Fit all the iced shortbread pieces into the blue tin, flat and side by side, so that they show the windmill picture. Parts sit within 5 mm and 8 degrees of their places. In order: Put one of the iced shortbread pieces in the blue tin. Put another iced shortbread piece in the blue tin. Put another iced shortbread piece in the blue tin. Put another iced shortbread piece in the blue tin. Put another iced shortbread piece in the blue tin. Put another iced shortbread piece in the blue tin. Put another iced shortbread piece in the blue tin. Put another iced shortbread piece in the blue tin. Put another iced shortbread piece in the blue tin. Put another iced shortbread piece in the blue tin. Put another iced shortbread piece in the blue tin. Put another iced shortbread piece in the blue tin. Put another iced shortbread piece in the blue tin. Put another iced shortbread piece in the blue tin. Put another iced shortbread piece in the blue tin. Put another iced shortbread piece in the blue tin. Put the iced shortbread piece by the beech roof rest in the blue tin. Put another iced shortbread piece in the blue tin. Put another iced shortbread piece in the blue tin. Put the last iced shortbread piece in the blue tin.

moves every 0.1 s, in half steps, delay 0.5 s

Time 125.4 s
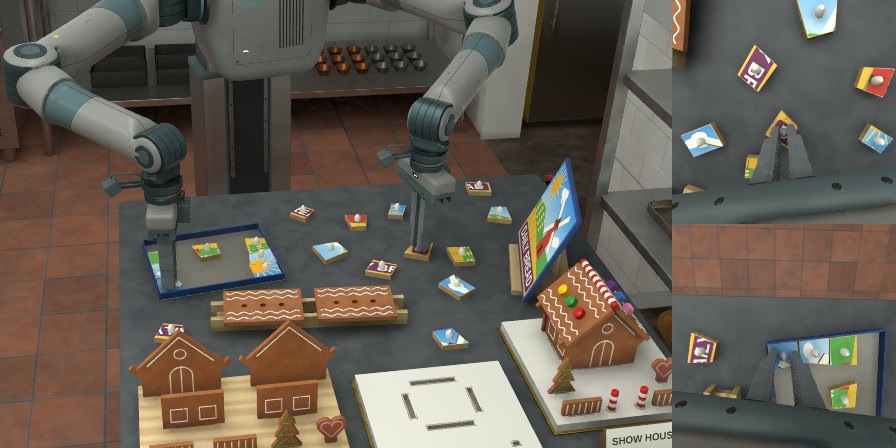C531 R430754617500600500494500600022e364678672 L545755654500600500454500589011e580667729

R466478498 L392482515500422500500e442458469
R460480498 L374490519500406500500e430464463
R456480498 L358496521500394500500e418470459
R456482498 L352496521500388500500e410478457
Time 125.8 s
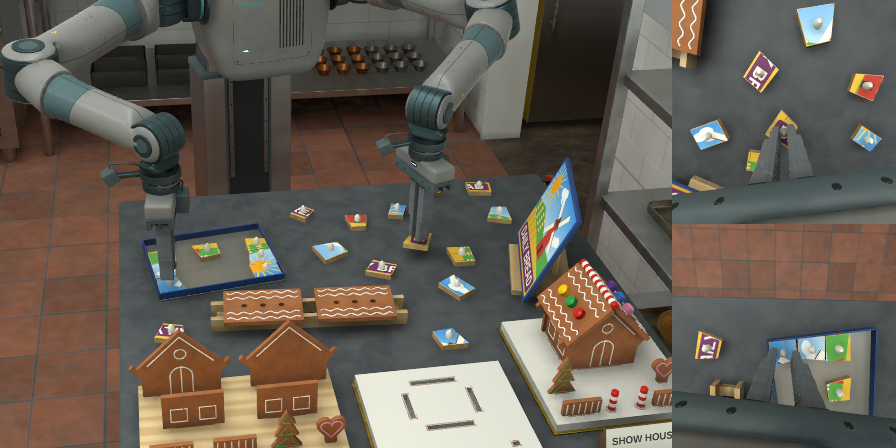C531 R429749617500600500494500600022e363675672 L544749654500600500451500587011e580663730

R462484498 L348498521500386502500e402480457
R470486498 L348498523500384502500e394480459
R480490500 L344498523500382502500e388482463
R490492502 L340498523500378500500e374482465
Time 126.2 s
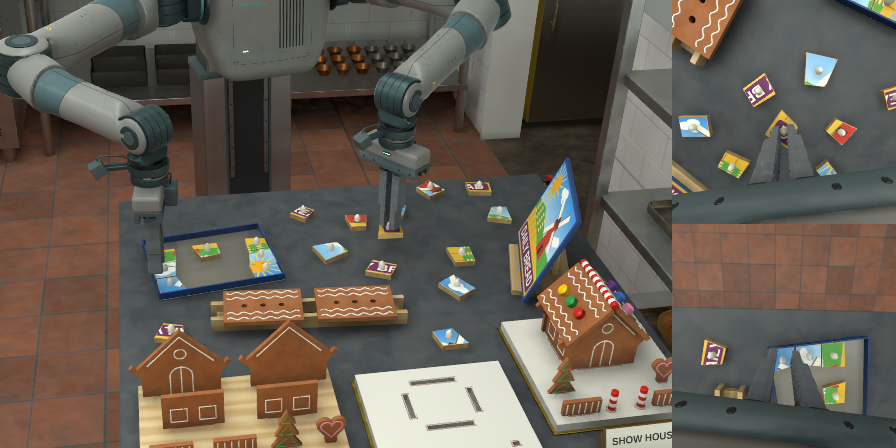C531 R424745616500600500494500600022e360674674 L528744655500600500420500560011e572656726

L340498523500378500500e370482471
R498496502 L354500521500390500500
L376504519498406502500
L408510513498430502500
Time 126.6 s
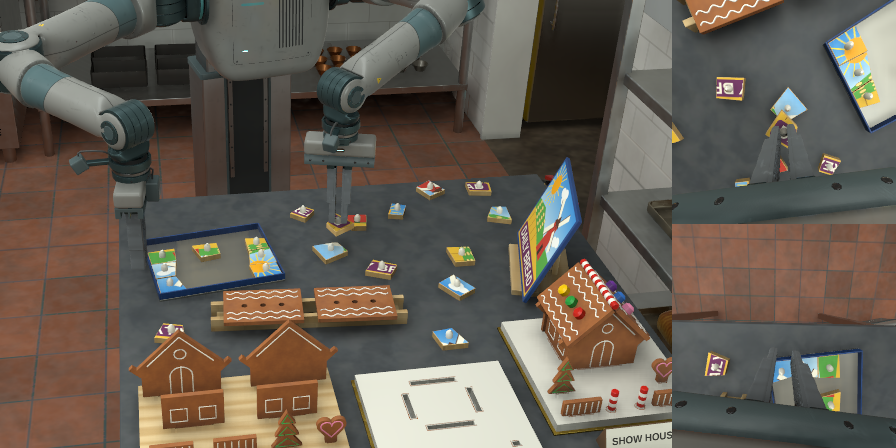C531 R417743616500600500494500600022e356673676 L502744658500600500400500499011e557651719

L436516511498450502500
L464514508500470502500
hold
hold
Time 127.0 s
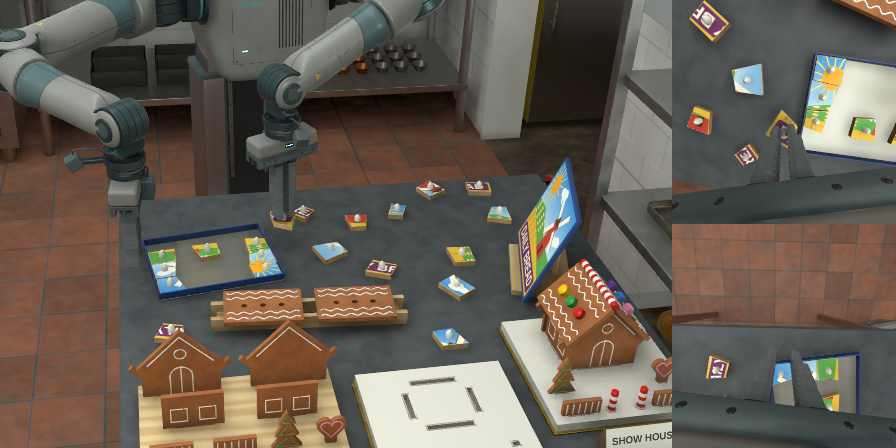C531 R415742615500600500494500600022e355673676 L476744662501600501423501436011e536647714

hold
hold
L502508502
L502520502
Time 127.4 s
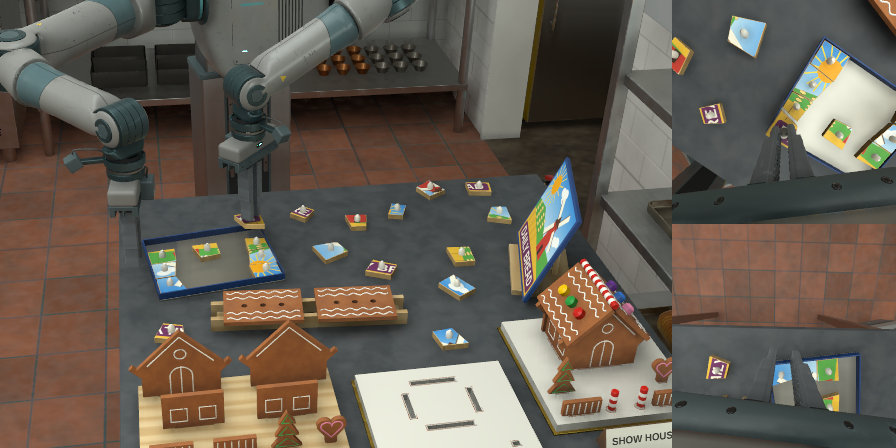C531 R415742615500600500494500600022e355673676 L463746663501600500450501414011e525647712

L502530502
L502530502
L502526502e490518496
L504518504
L504510504
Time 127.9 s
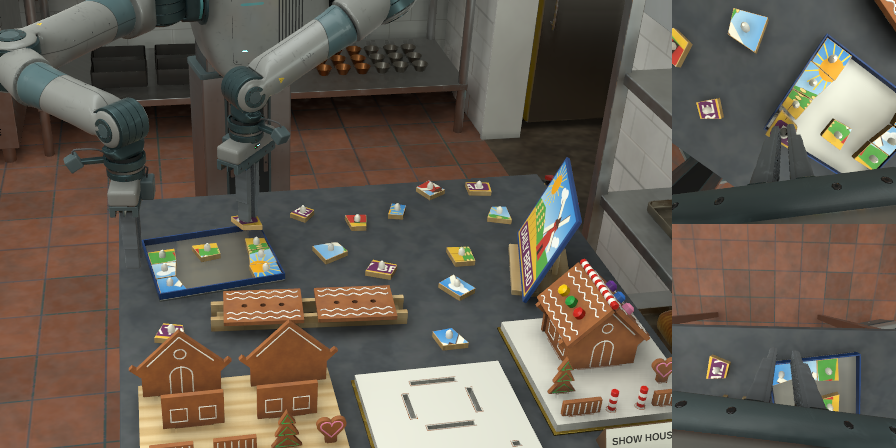C531 R415742615500600500494500600022e355672676 L462747663500600500451500413011e525648712

L504502504498500500511
hold
L502498502
hold
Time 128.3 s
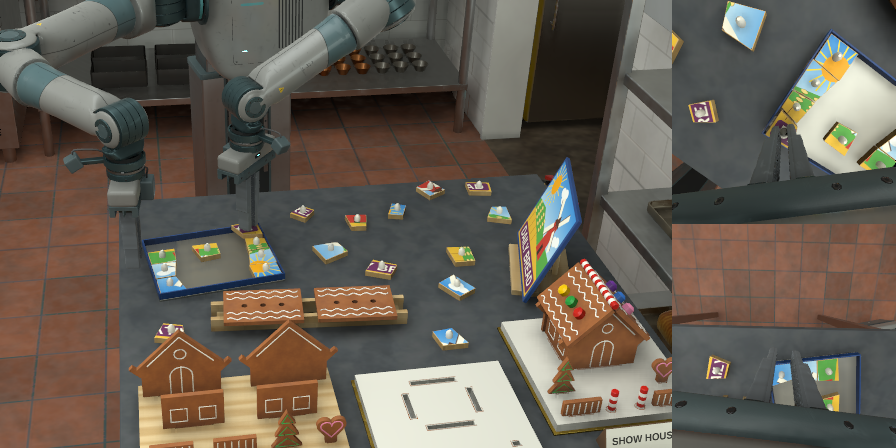C531 R415742615500600500494500600022e355673676 L462752663500600501451500413011e524651712

R504498506 L500496502
R520498520500492500500 L500480502
R540500538500484500500 L502462504
R565500565498472500500 L512454508502504502500
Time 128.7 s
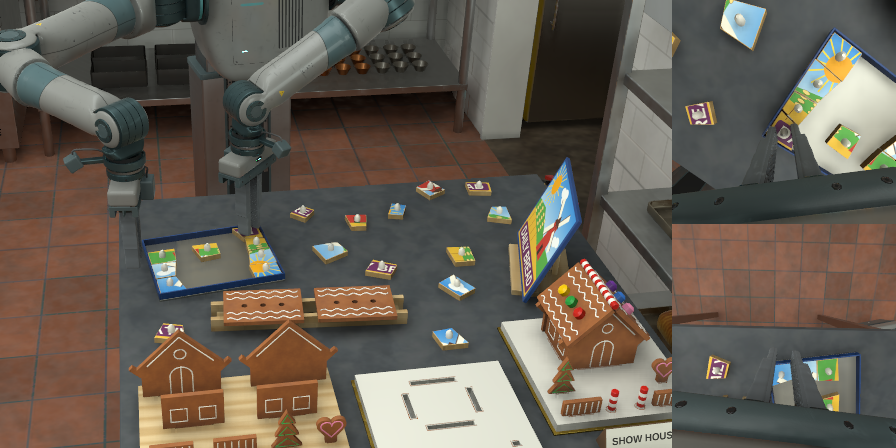C531 R415742615500600500494500600022e355673676 L462754663500600500451500413022e524651712

R587502587498464500500 L528458514502512504500
R605502605500456500500 L558472525506526506500
R615504613500452500500e542500478 L590484535508542510500e604504515
R619504617502450500500 L620494547514556514500e634518523
R621504619502450500500 L640498555516566516500e646526531
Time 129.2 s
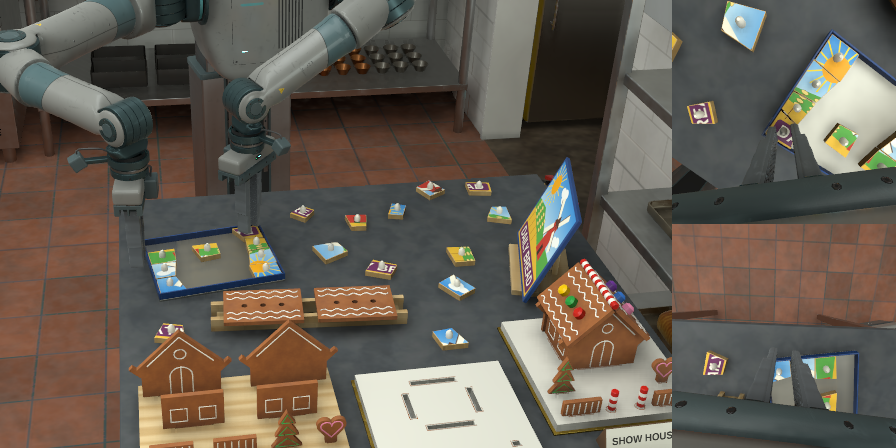C531 R417742617500600500490500600022e355673676 L462751663500600500451500413022e524650712

R621504621502450500500 L647498561520570516500e642536537
R619506621502450500500 L649498561520572514500e628542539
R619506619500450500500 L649500563522572510500e608540539
R619506619502450500500 L649500561524572508500e588532537
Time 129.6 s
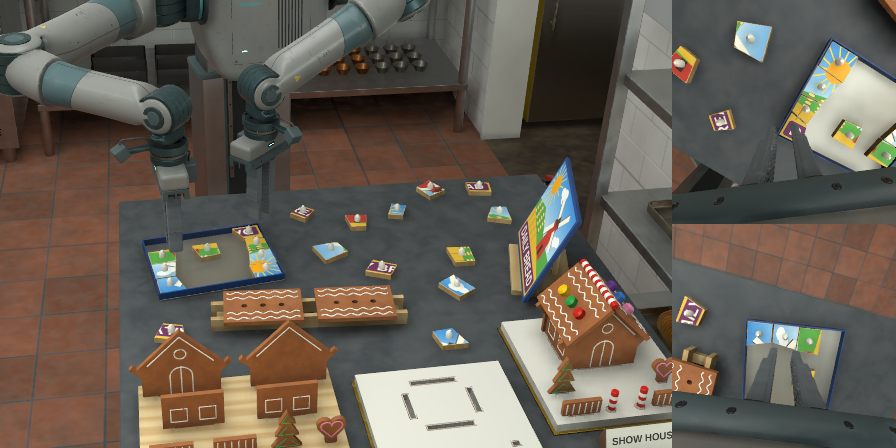C531 R433743633500600499468501595022e359673674 L470746666497600502441500419022e535647714

R619504619502448500500 L649500563526572506500
R617504617502450500500 L647498559526570504500
R605506607500454498500 L634500555522564502500
R591510593500462498500 L614502547520556500500e534512520
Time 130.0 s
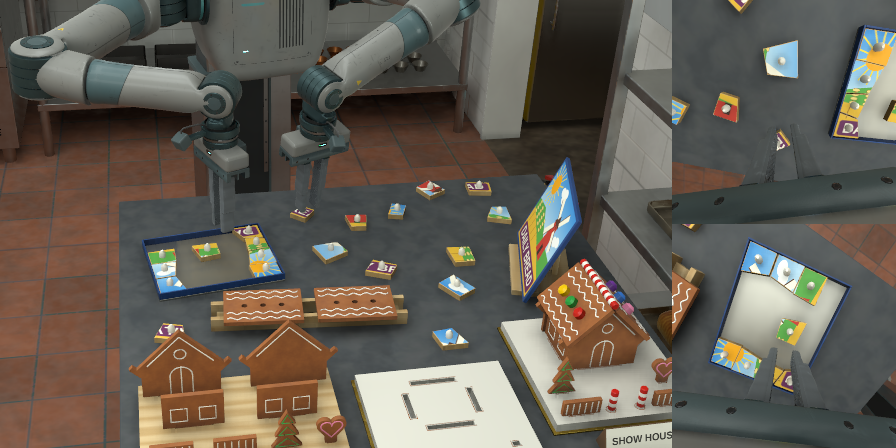C531 R453744652500600499442500581022e370673669 L494746675491599514415500448022e559651720

R569514571500470498500 L586508535514542498500
R548518550502480500500 L558512525510530496500
R526516528502488500500 L532510514
hold
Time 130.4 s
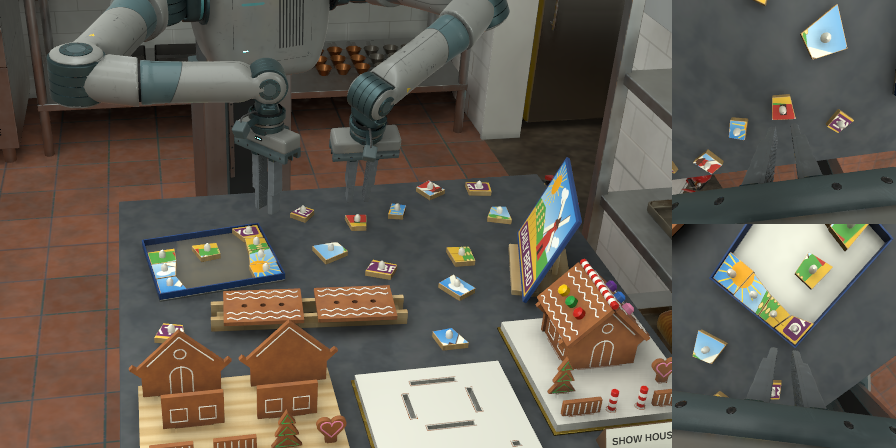C531 R473745672499600500421500561022e389674664 L518746685496595530401500487022e574656727

L504500504502502498500
R500498502
hold
hold
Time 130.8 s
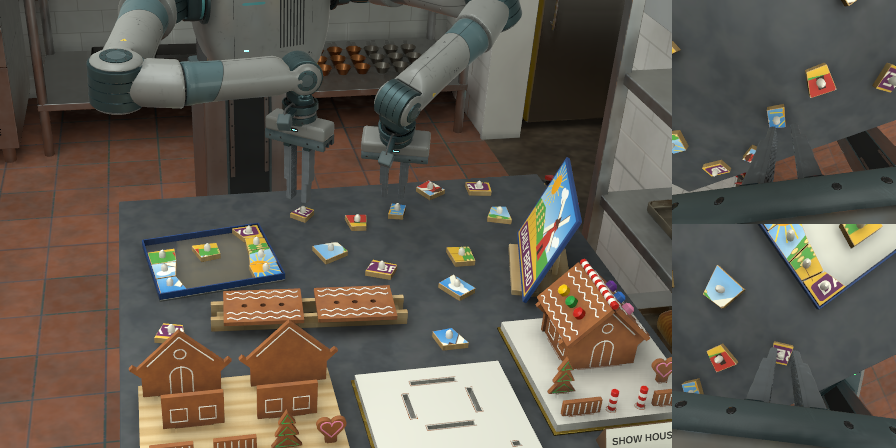C531 R487748685500600499410500544022e405676663 L535747692505592539401499514022e580658730

hold
hold
R498498502
hold
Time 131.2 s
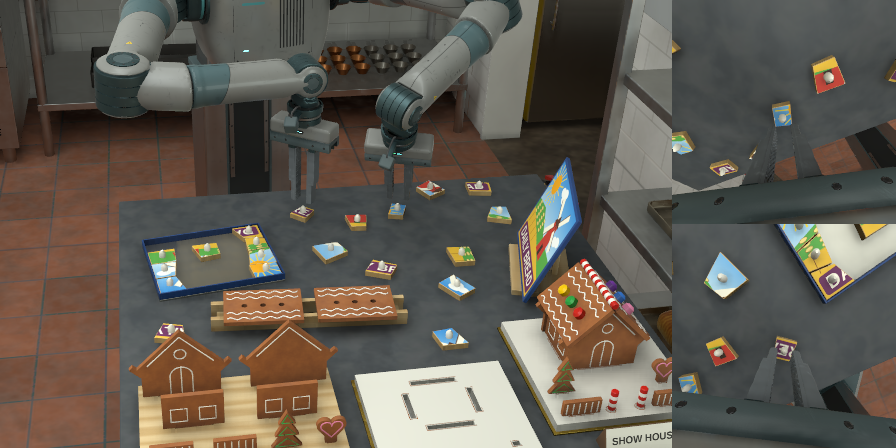C531 R488749686500600500409500542022e407677663 L537748692507591540401500517022e580658730

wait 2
R498512502
R498526500
R498534500
R500528500
R500518502
R500510502498500500487
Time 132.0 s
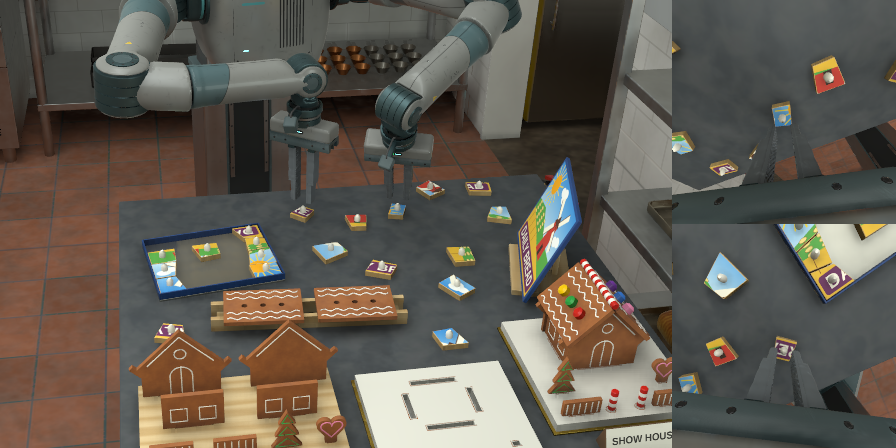C531 R488749686500600500409500542022e407677663 L537748692507591540401500517022e580658730

hold
R500500502
hold
R500496502
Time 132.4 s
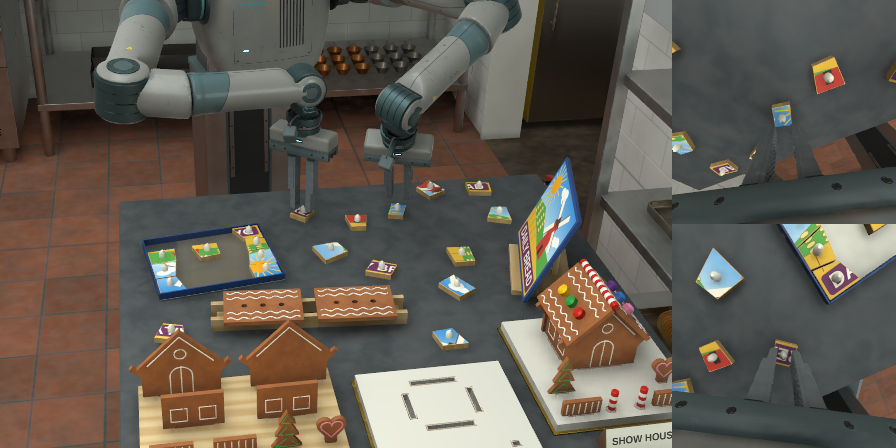C531 R488754686500600500409500542022e407680663 L537748692507591540401500517022e580658730

R500482502
R498462502500502498500
R488448496500514498500
R474444488500530500500
R458454480500546500500e454470502 Le498506498
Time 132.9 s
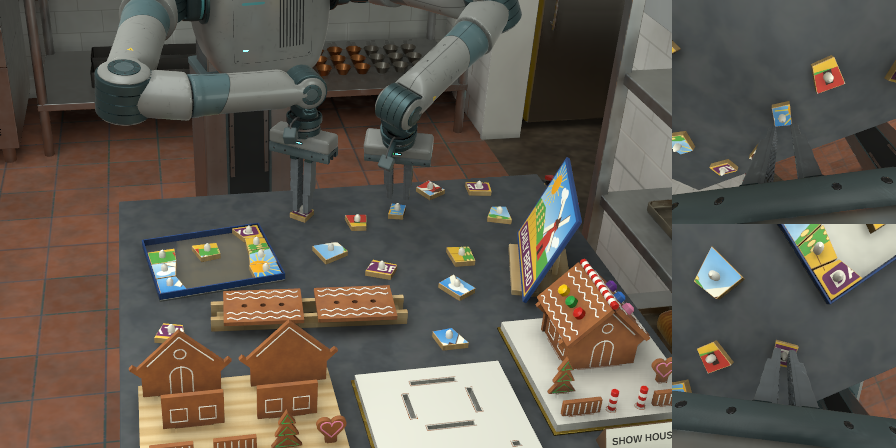C531 R488755686500600500409500542011e407681663 L537748692507591540401500517022e579658730

R444464472500560500500e440478503
R422480457500584500500e414484507
R402490445502608500500
R387496437502626500500
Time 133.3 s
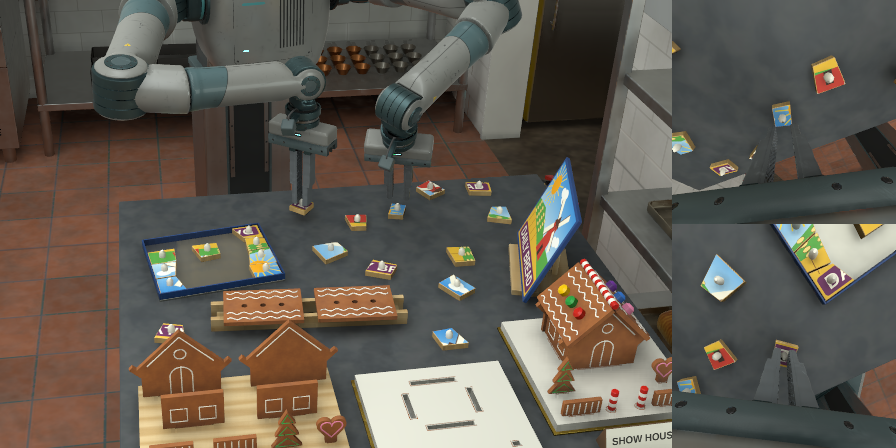C531 R487749685500600500411501546011e406678663 L537748692507591540401500517022e579658730

R381496435500634500500
R379498435500636502500
R381498435500636502500e384498539
R381498433500636500500
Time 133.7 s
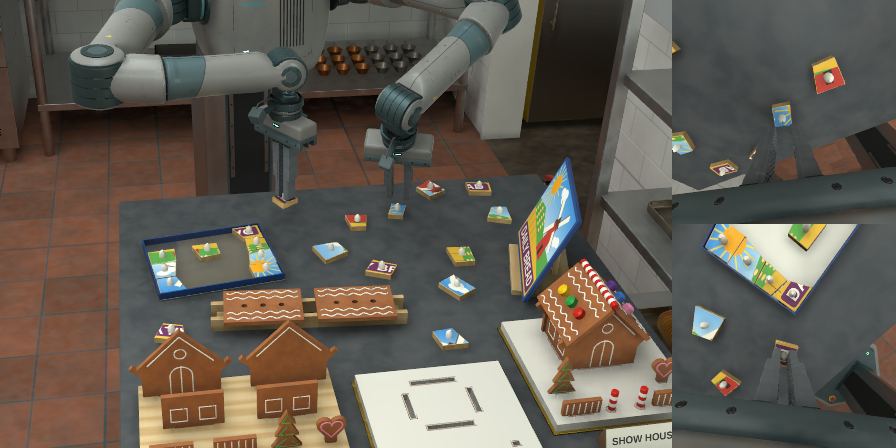C531 R477744680500600499434501576011e396674663 L537748692507591540401500517022e580658730

R383498435500632500500
R396502443500618502500
R412506453500598502500
R434514463498576502500
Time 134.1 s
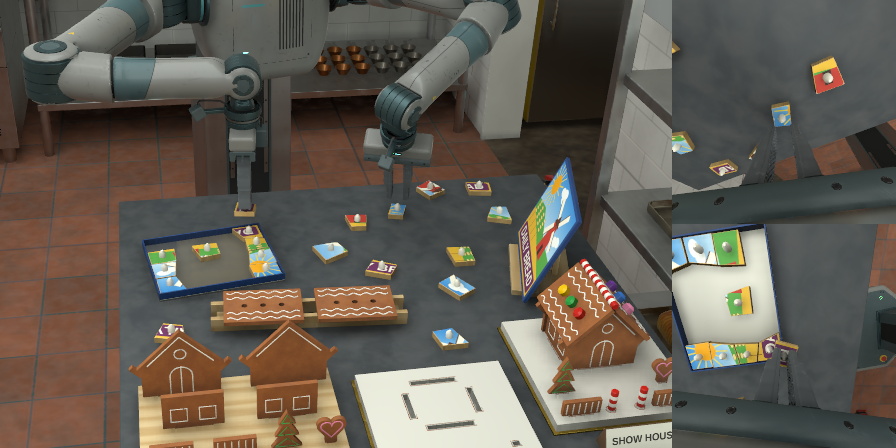C531 R457744669500600500505500600011e375674668 L537748692507591540401500517022e580659730

R452518474498556502500
R472514486498534502500
hold
hold
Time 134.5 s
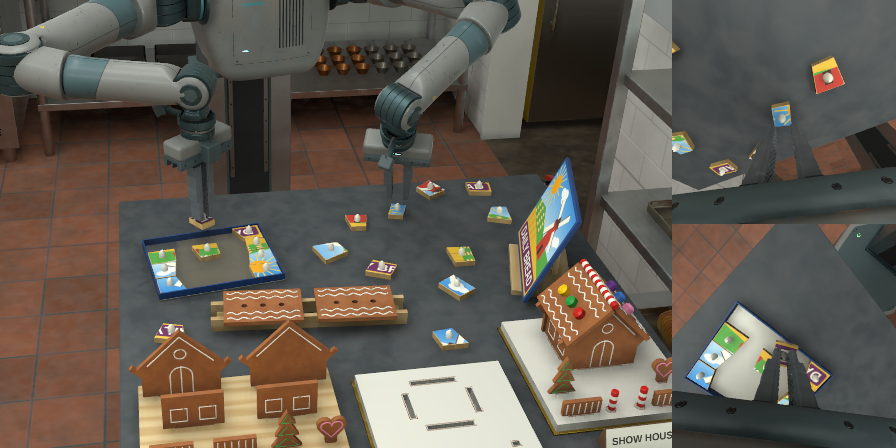C531 R438744658501600501571499570011e357674675 L536748692507591540401500517022e580658730

R500498502
hold
R500498502500500500500
R500504502 L500504502
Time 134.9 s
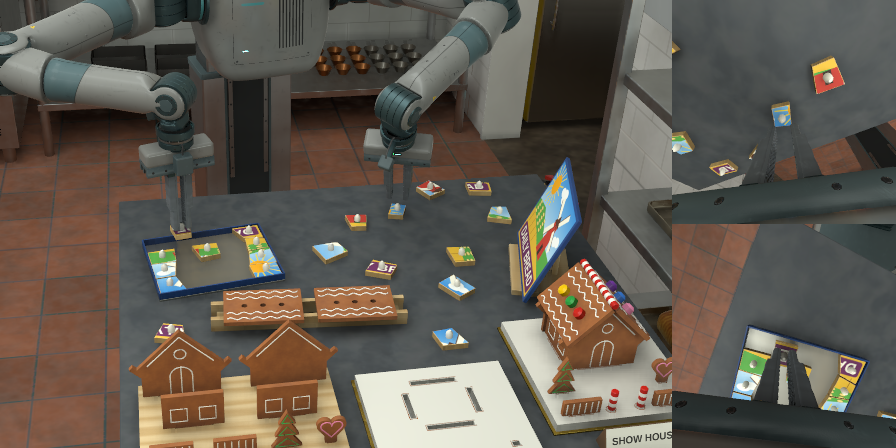C531 R430747653500600500589500545011e350676679 L537748692507591540401500517022e580658730

R500514502 L500512502
R498526504 L502520502
R500532504e504510498 L502524502
R500530504e504510498 L502524502
R502522504e502502498 L500520502
R500512504e504508498 L500516502
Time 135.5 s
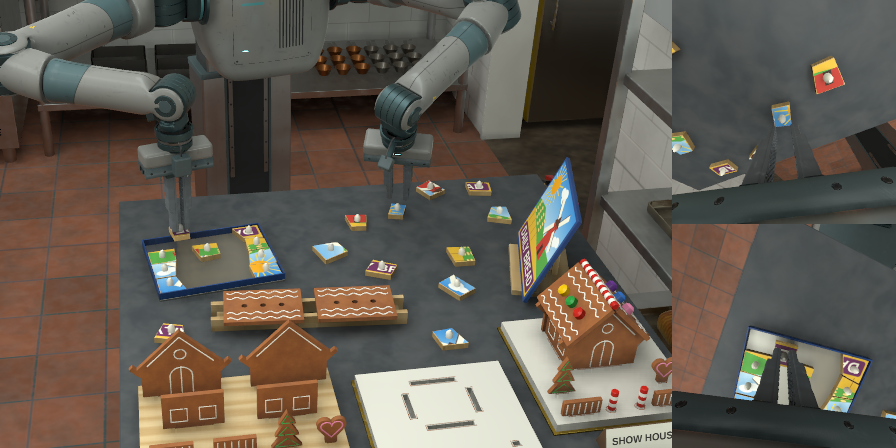C531 R430748653500600500590500543011e350676680 L537749692507591540401500517022e580659730

R500504504e504506498
R500500504500500500511e504506498 L502504502498500500488
Re502498498
hold
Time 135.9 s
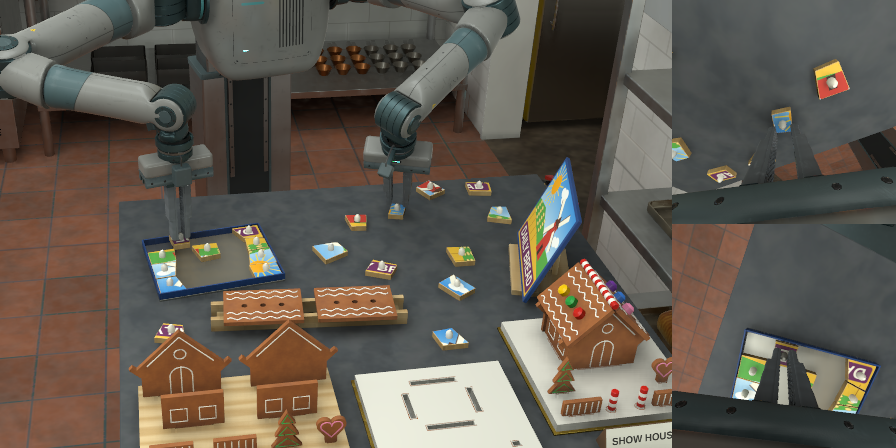C531 R430753653500600500590500543011e350677680 L537753692507591540401500517022e579661730

R502498502 L500498504500500500497
hold
hold
R500488502 L500490502
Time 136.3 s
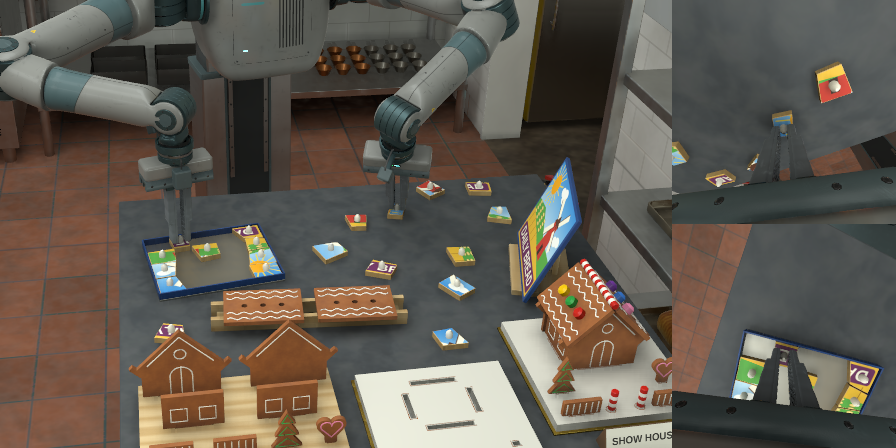C531 R430754653500600500590500544022e349678680 L537754692507591540401500517011e579662729

R500470502 L502472502
R496456504 L496454498500506502500e490474496
R490454510 L484446488500516500500
R476462518 L466450474500534500500
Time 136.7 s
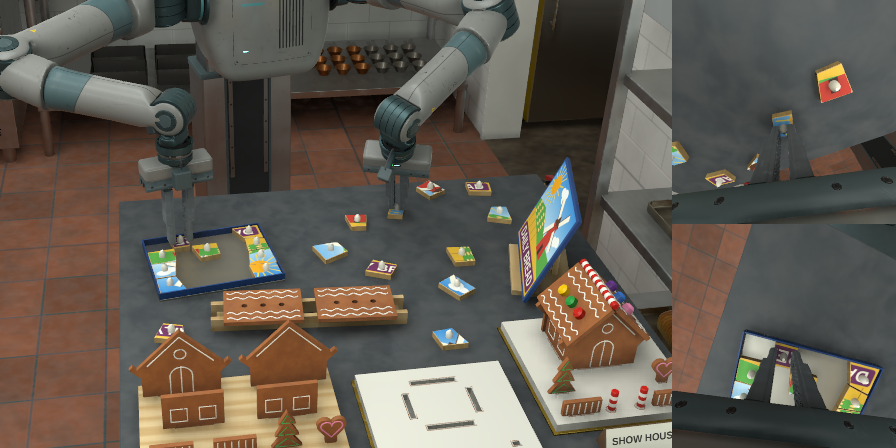C531 R430754653500600500590500543022e350678680 L537754692507591540401501517011e579662729

R460472526 L444462456500554500500
R444478534 L423476435500576500500
R428482543 L399488413500600500500e355502429
R424482547 L379494397500618500500e335508431
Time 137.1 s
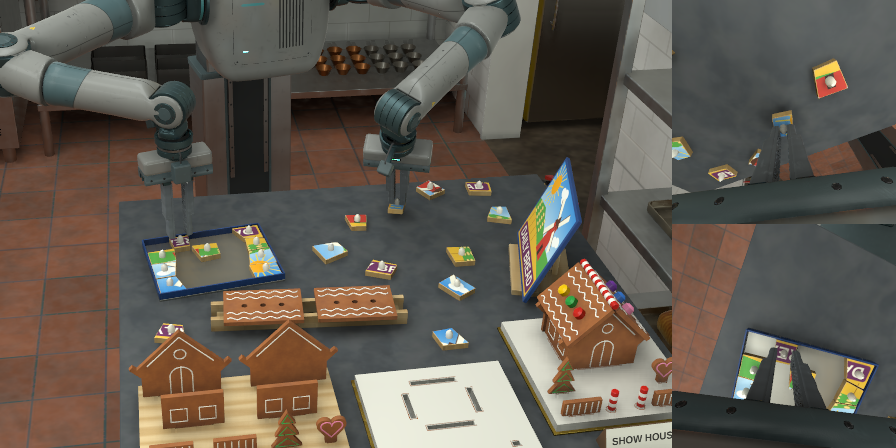C531 R429750653500600500590500543022e349676680 L536750692508591540402500519011e579660730

R424482547 L371496389498630500500e329506438
R436484539 L367498387498632500500e342508457
R452486532500500500500 L369500387498634500500e358510469
R470492522 L369500387498634500500e374510479
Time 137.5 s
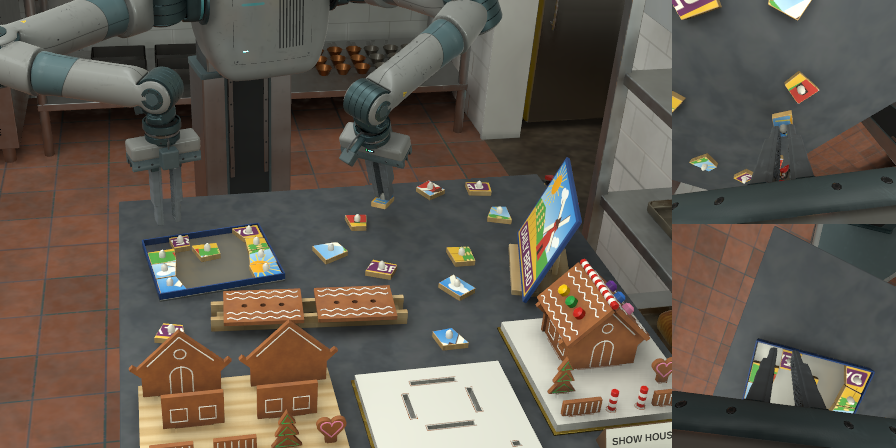C531 R422745657500600500590500544022e343674684 L527744683520591536413500549011e569657724

L369500385498634500500e392512487
L369498385498634502500e410512491
L369498385498632502500e424516495
L377498391498626502500e440522497
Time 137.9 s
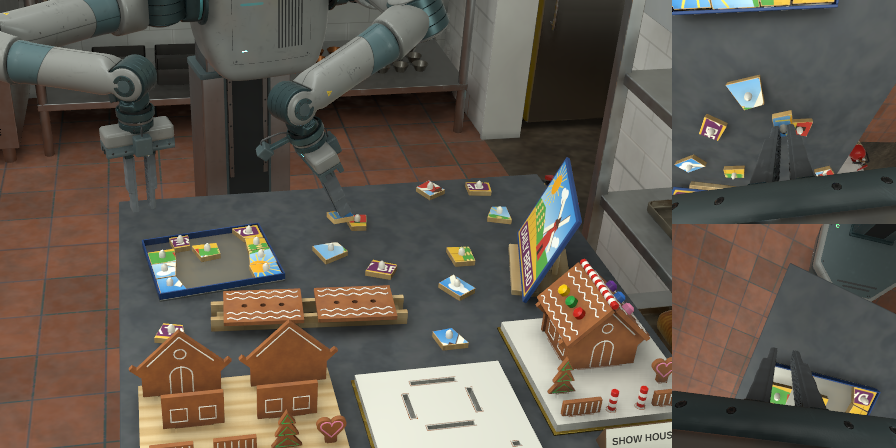C531 R410743664500600500590500544022e332673694 L505744665538591514467499595011e542657713

L389500403496612502500e450526498
L411504423496590502500
L436512443496566502500
L462514466496542502500
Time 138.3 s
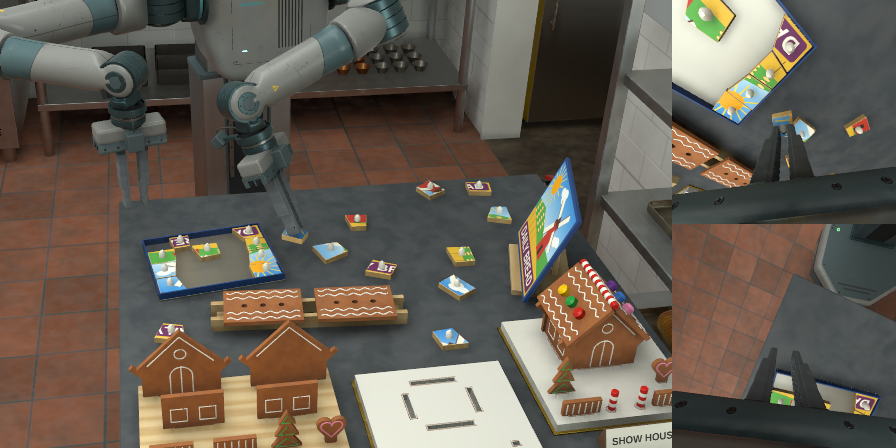C531 R407742666500600500590500544022e328673697 L483744646537592484542498591011e523659710

L482510484498522502500
hold
hold
hold
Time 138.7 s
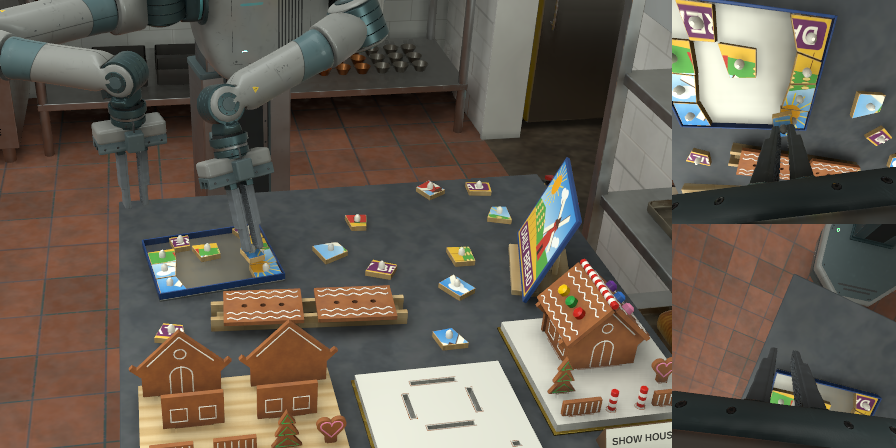C531 R407742666500600500590500543022e328673697 L465744630521592466587499550011e513662710

L502498502498500500500
hold
L502500504
L504500506
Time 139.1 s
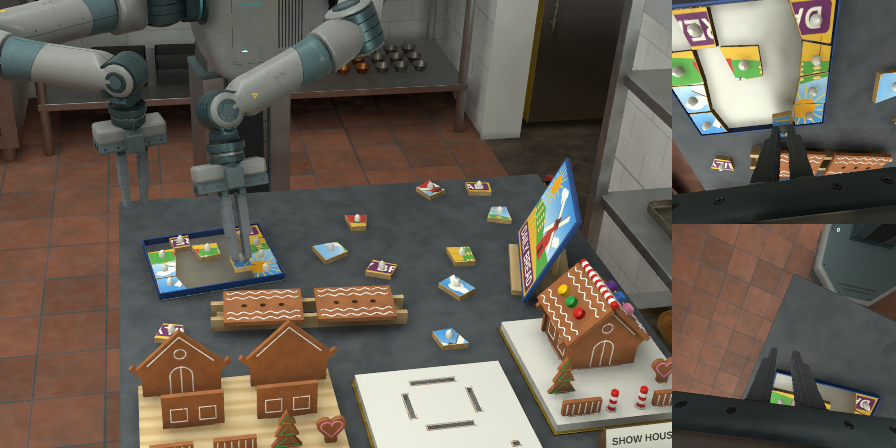C531 R407742666500600500590500543022e328673697 L462746626515592463593500537011e512665710

L506506506
L506514504
L504522504
L502528504
L502528502
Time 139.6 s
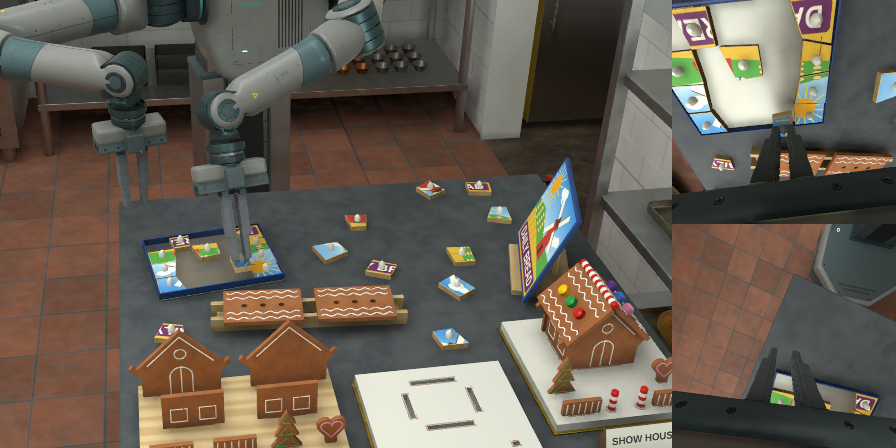C531 R407742666500600500590500543022e328673697 L462746626515591462593500537011e512665710

L504522502
L504514502
L504506502
L502500502500500500511
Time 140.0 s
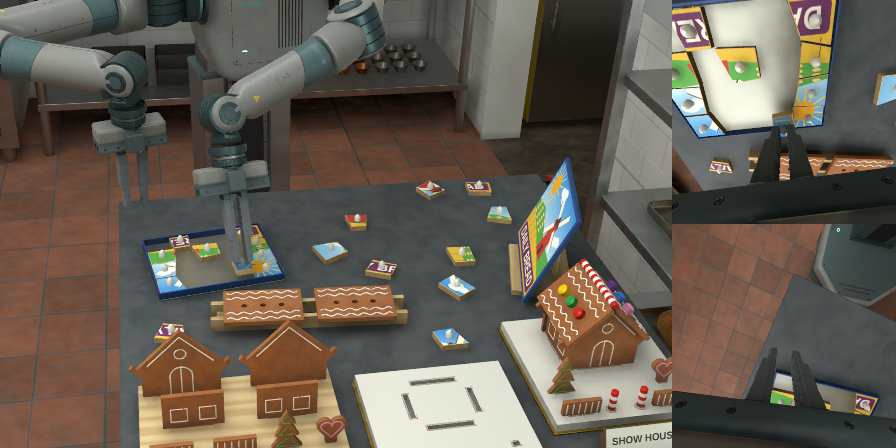C531 R407742666500600500590500543022e328673697 L462749627515591462593500537011e513666710

hold
hold
hold
L502488504
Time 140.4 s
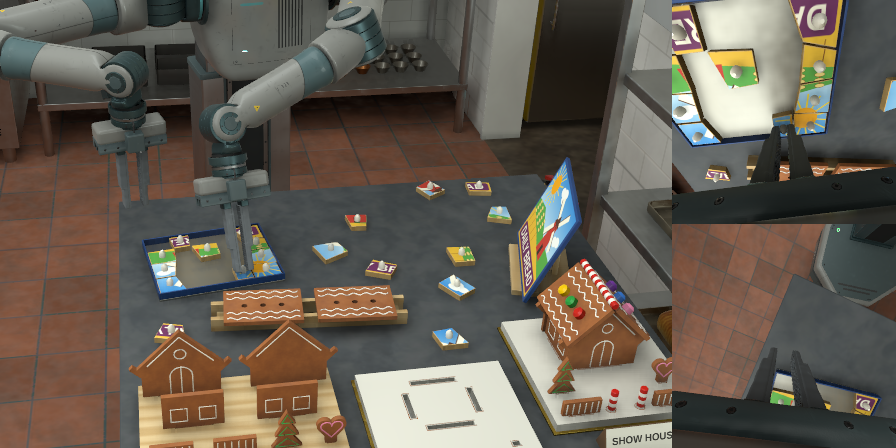C531 R407743666500600500590500543022e328673697 L463753627515591462593500537011e512669709

L502470504
L508458506
L518456512500498500500
R512496504500490500500 L544466524502492502500e542470500
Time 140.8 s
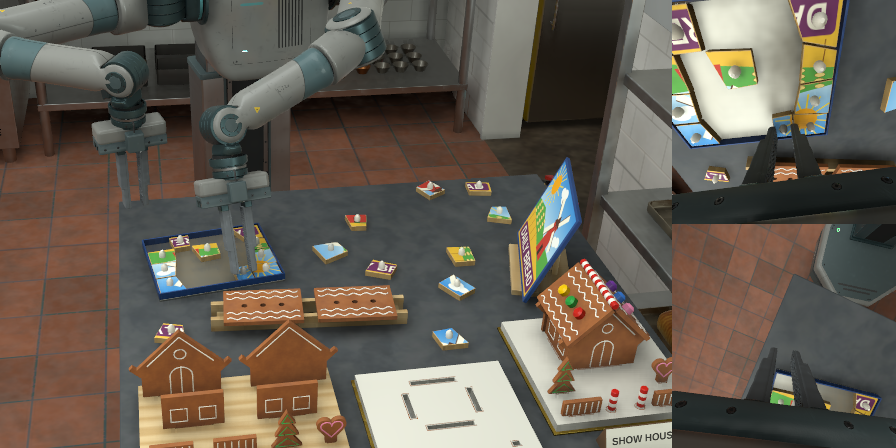C531 R407743666500600500590500543022e328673697 L463754626515591462593500537022e512670709

R532498506500476500500 L578478539502486502500e574466503
R562498509500452500500 L612490555504482502500e604466507
R592500513500430500500 L635496567504478502500e626466515
R614502515500410500500 L649500575506474502500e634472523
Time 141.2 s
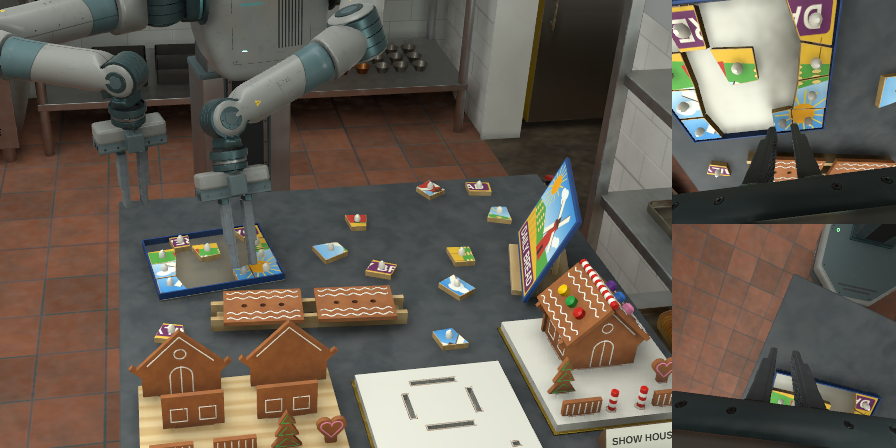C531 R407742666500600500590500543022e328673697 L463750627515591462593500537022e513668709

R628502519500398500500 L655498579506474502500e636472531
R636504519498390500500 L655498581506474502500e634474539
R640502519498388500500 L655498581506474502500e632476547
R642502519500386500500 L655498581506472502500e628482553
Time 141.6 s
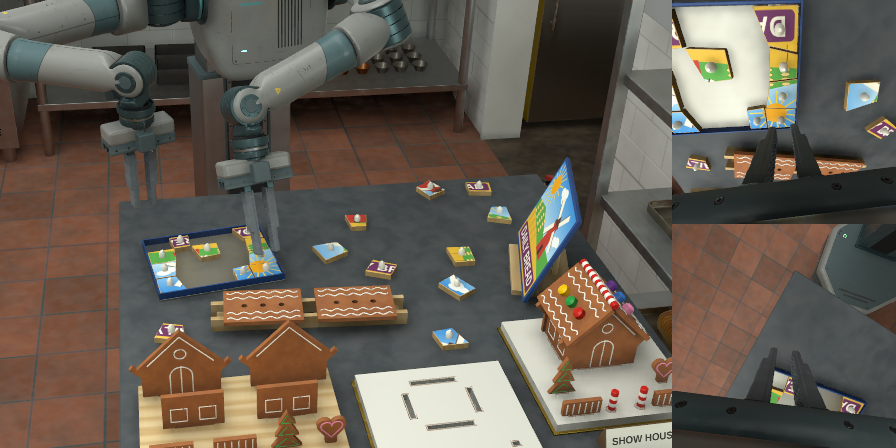C531 R413743667500600500582500558022e331673694 L476746633517592464590500544022e525661710

R642502519500386500500 L655500579506472502500e623486559
R640504519500386498500 L655498579504472504500e623490567
R640504519500388498500 L655498579504474504500e619492573
R640504521500388498500 L655498579504474504500e615496579
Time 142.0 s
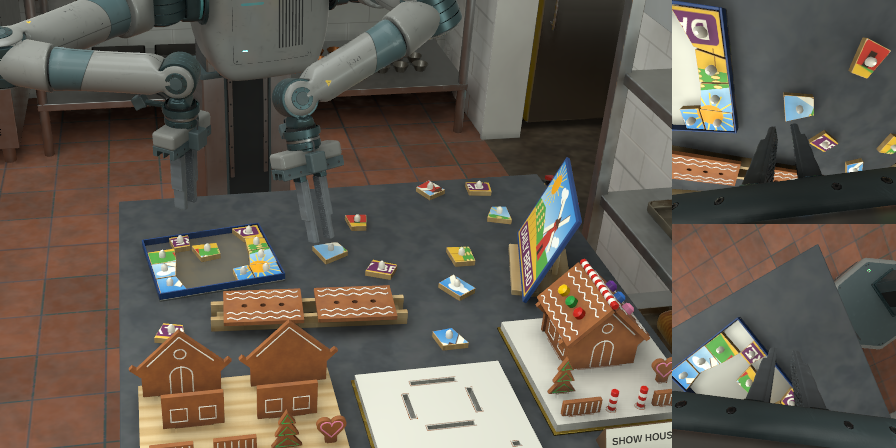C531 R434743669499600500536500593022e348673681 L501746645521593469583501556022e548656715

R642502519500388498500 L653498579506474502500e609496585
R642502519500386498500 L655498579506472502500e603502589
R640502519500386500500 L653500579504472502500e599500597
R640504519498386500500 L653498579504472504500e593502601
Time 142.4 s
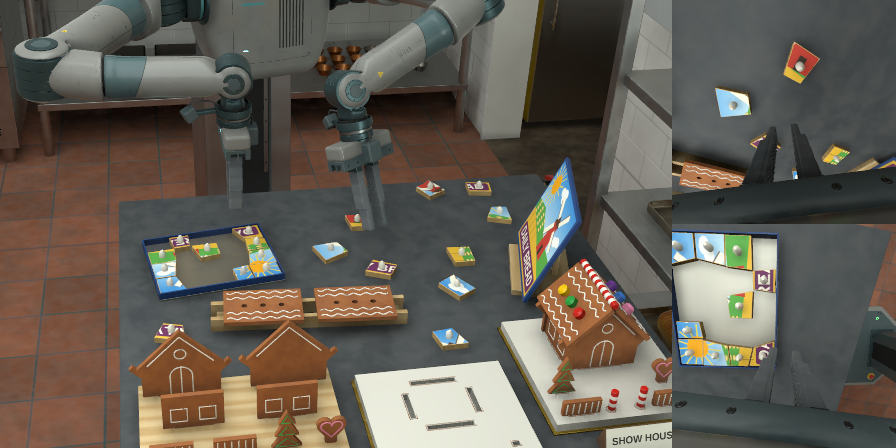C531 R457744672499600500471500596022e371674669 L527746658523594475573501569022e570652725

R640504519498386498500 L653498579504474504500e587504605
R630504517498394498500 L643498575504476504500e575508599
R614506515500408498500 L625502565502478502500e559510585
R588512513500426498500 L598506551502482502500
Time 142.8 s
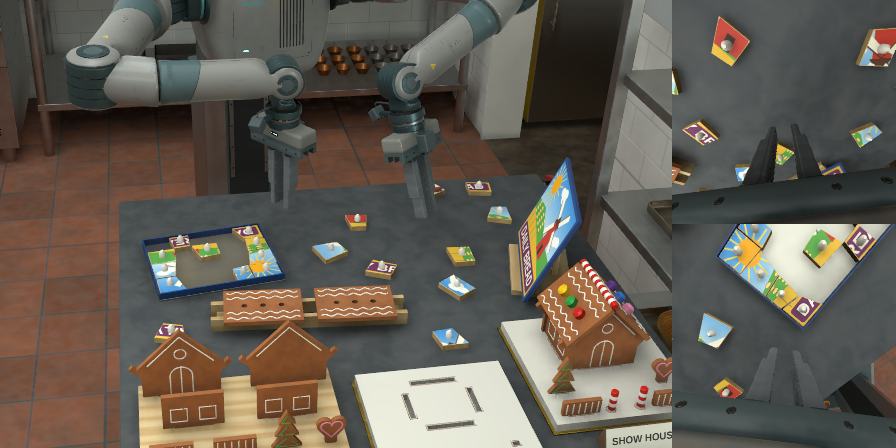C531 R478745674500600500424500565022e394674663 L549746670524595480563500578022e589651739

R564516509500444498500 L570514537502488500500
R540516504498464498500 L542514522502492500500
R520510502
R506504502
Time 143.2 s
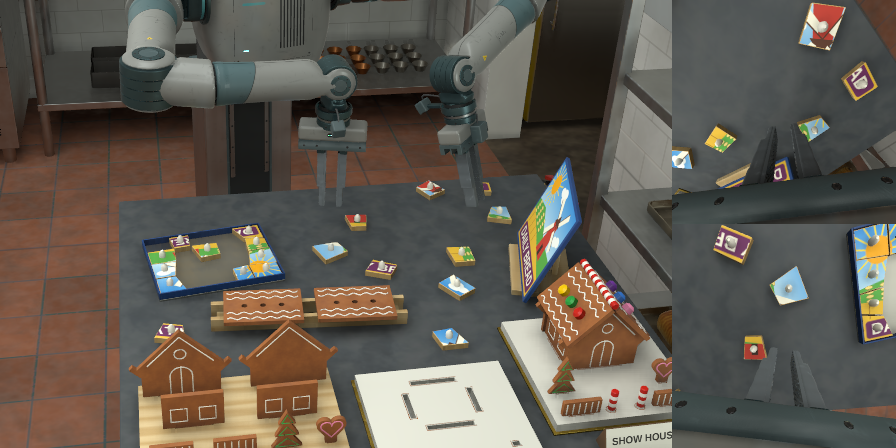C531 R504746678499600500400499498022e418674663 L578746684524596486549501587022e605651758

hold
R496498502500500500500
hold
hold
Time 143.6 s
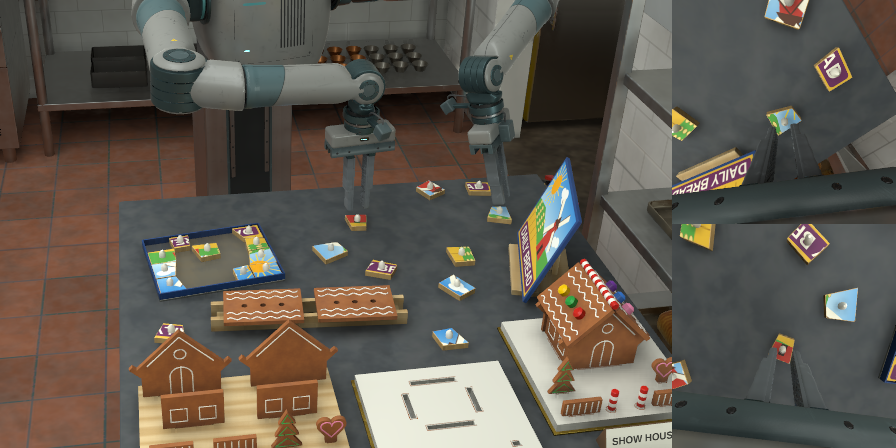C531 R515749679500600500406500467022e431676665 L590749690524596488542500591022e611653768

hold
hold
L496496500
R496498500 L494496500
hold
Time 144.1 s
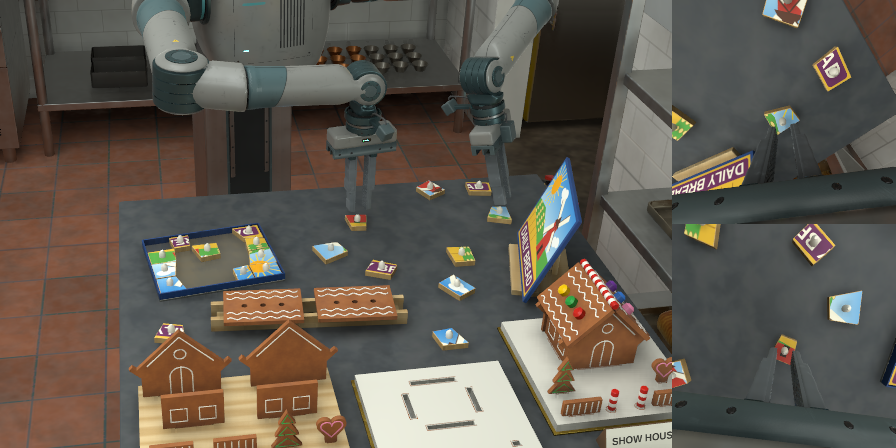C531 R516749679500600500406500466022e432676666 L590749690525596489542500591022e611653768

hold
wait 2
R496512502
R496526500
R496534500
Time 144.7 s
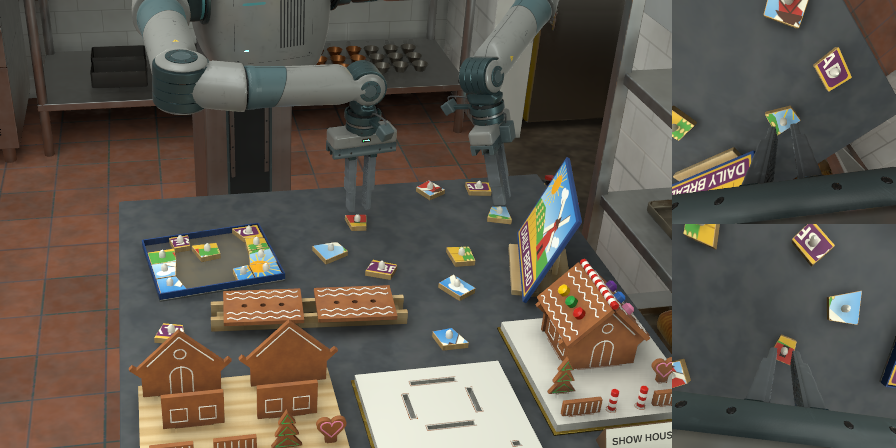C531 R516749679500600500406500466022e432676666 L590749690525596489542500591022e611653768

R498528500
R498518502
R498510502500500498487
hold
hold
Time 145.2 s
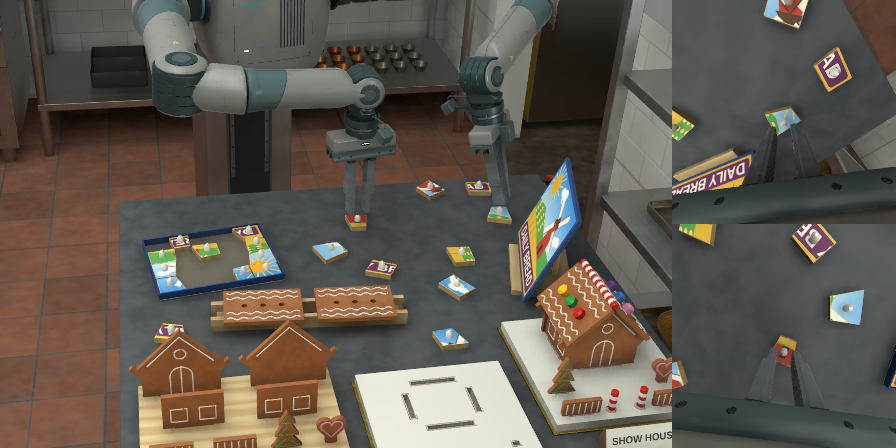C531 R515752679500600500406500466022e432677666 L590749690525596489542500591022e611653768

hold
R496496500
R496480500
R494462500500502500500
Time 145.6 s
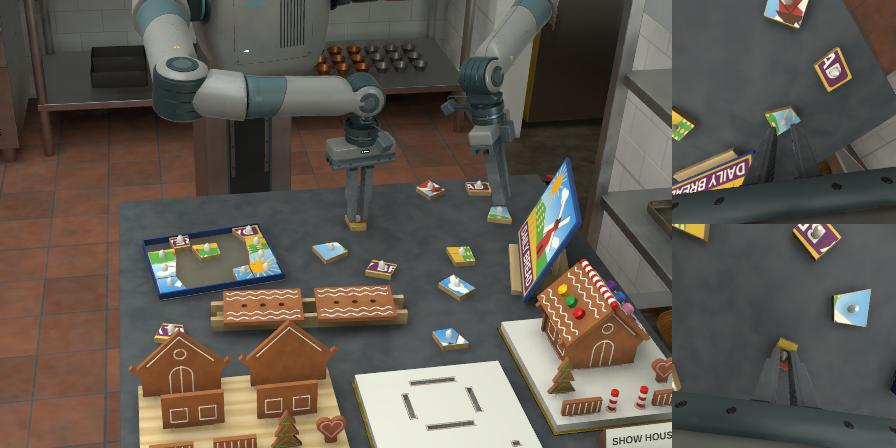C531 R515755679500600500406500466011e432680666 L590749690525596489542500591022e611653768

R484448496500512500500
R470446490500528500500
R450452480500550500500
R430464471500570500500
R400478459500598500500
